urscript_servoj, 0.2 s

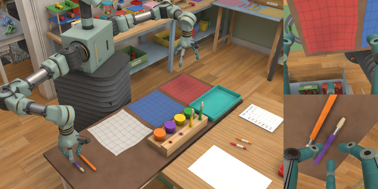R joints 100 107 -103 113 -128 106 -94, 242 -576 62, 0 0 -100, -38 -92 0, 34, tips 0 -25 146, 22 13 146, -21 13 147. L joints 105 42 -95 93 -117 116 -77, 517 231 204, 0 0 -100, 0 -100 0, 142, tips 0 82 147, 71 -41 147, -71 -41 147. Torso joints 261. Base. Camera 869 -1229 1009, -32 74 -59, 92 39 -1
servoj([1.7426, 1.8606, -1.8057, 1.9785, -2.2350, 1.8567, -1.6413]) # right
rq_move(194) # right
set_thumb([0.000, -0.025, 0.146]) # right
set_index([0.022, 0.013, 0.146]) # right
set_middle([-0.021, 0.013, 0.147]) # right
servoj([1.8295, 0.7251, -1.6499, 1.6200, -2.0432, 2.0259, -1.3501]) # left
rq_move(0) # left
set_thumb([0.000, 0.082, 0.147]) # left
set_index([0.071, -0.041, 0.147]) # left
set_middle([-0.071, -0.041, 0.147]) # left
set_torso([0.261])
set_base([0.000, 0.000, 0.0000])

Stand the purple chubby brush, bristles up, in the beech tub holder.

servoj([1.7629, 1.8608, -1.8700, 1.9731, -2.2320, 1.7987, -1.6147]) # right
rq_move(195) # right
set_thumb([0.000, -0.024, 0.146]) # right
servoj([1.8283, 0.7251, -1.6499, 1.6203, -2.0437, 2.0249, -1.3492]) # left
set_base([0.000, 0.000, -0.0001])
